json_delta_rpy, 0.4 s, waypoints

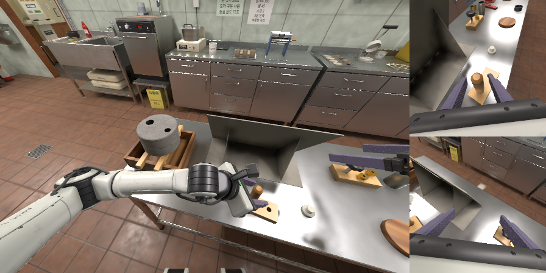R 417 -457 214, 68 19 -71, 26 -97 0, 128. L 340 -173 97, 19 -68 -71, -96 -27 0, 60. Base. Head 0 45. Camera 151 0 547, 71 0 -70, 0 -100 0

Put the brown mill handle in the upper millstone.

{"right": {"position": {"x": -0.2, "y": 0.1, "z": -0.1}}, "left": {"position": {"x": 0.0, "y": -0.1, "z": 0.0}, "grip": 0.00}}
